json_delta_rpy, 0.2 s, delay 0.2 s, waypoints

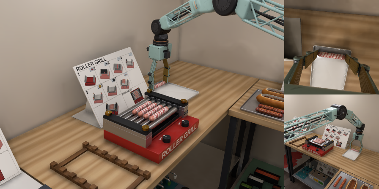R 1054 -295 29, 0 0 -100, -6 -100 0, 124. Base. Camera 195 1043 688, 54 -73 -42, -80 -60 1

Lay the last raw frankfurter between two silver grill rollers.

{"arm": {"position": {"x": -1.0, "y": 0.0, "z": 4.2}, "rotation": {"roll": 0.0, "pitch": -0.1, "yaw": 0.5}, "grip": 0.68}, "base": {"forward": 0.2, "left": 0.0, "turn_left": 0.0}}
